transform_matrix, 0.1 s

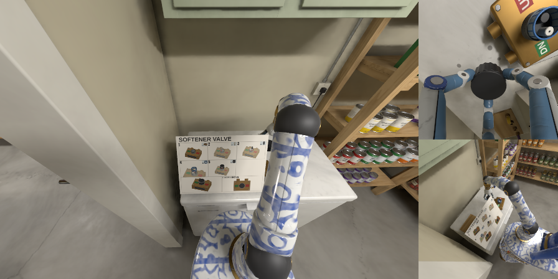R 547 -205 121, -1 0 -100, -57 82 1, 53, tips 0 -33 146, 30 18 146, -30 18 146. Base. Camera 21 149 702, 70 -2 -71, -3 -100 0
matrix: -0.819 -0.574 -0.007 0.547 -0.574 0.819 0.001 -0.205 0.005 0.005 -1.000 0.121; gripper: 0.053; thumb: 0.000 -0.033 0.146; index: 0.030 0.018 0.146; middle: -0.030 0.018 0.146
base: 0.000 0.000 0.000

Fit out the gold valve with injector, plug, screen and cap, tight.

matrix: -0.808 -0.589 -0.013 0.505 -0.589 0.808 0.001 -0.227 0.010 0.009 -1.000 0.133; gripper: 0.038; thumb: 0.000 -0.024 0.143; index: 0.016 0.010 0.142; middle: -0.016 0.010 0.142
